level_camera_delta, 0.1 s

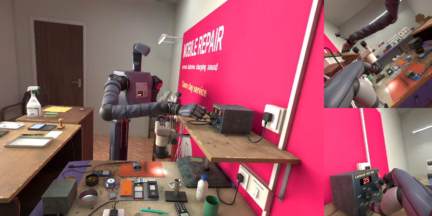R 241 212 874, 90 42 -8, 20 -57 -80, 22, tips 15 21 124, 15 73 126, 6 43 74, -10 40 66, -22 39 59. L 1 461 1275, -6 79 -61, 7 62 78, 96, tips 15 12 123, 21 -106 124, 4 -106 125, -13 -107 122, -28 -104 102. Base. Camera 630, 2 21 98, 100 -9 0

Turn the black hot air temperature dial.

R508507507490500499501t500501500i500500500m500500500r500500500l500500500 L500500500 B500500500
